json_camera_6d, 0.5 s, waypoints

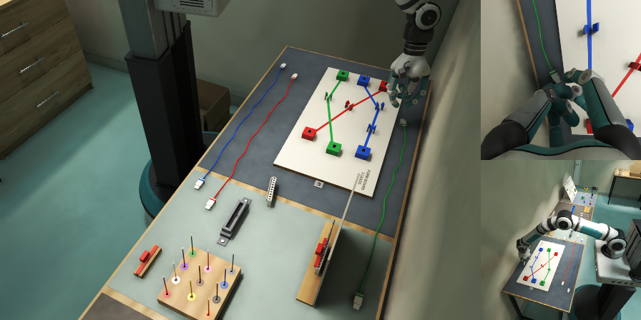R 489 -175 1137, 0 85 52, -3 -52 85, 22, tips 0 29 99, 17 -6 147, 6 -13 116, -5 -14 115, -17 -5 146. Base. Camera 1582, -1 -68 -73
{"arm": {"position": [0.489, -0.175, 1.137], "rotation": [-1.000, 0.013, -0.024, -0.027, -0.524, 0.851], "gripper": 0.022, "thumb": [0.000, 0.029, 0.099], "index": [0.017, -0.006, 0.147], "middle": [0.006, -0.013, 0.116], "ring": [-0.005, -0.014, 0.115], "little": [-0.017, -0.005, 0.146]}, "base": [0.000, 0.000, 0.000]}

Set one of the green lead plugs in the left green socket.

{"arm": {"position": [0.514, -0.144, 1.162], "rotation": [-1.000, -0.027, -0.001, 0.010, -0.421, 0.907], "gripper": 0.027, "thumb": [0.000, 0.028, 0.100], "index": [0.017, -0.006, 0.147], "middle": [-0.010, -0.015, 0.100], "ring": [0.011, -0.016, 0.097], "little": [-0.017, -0.005, 0.147]}, "base": [0.000, 0.000, 0.000]}
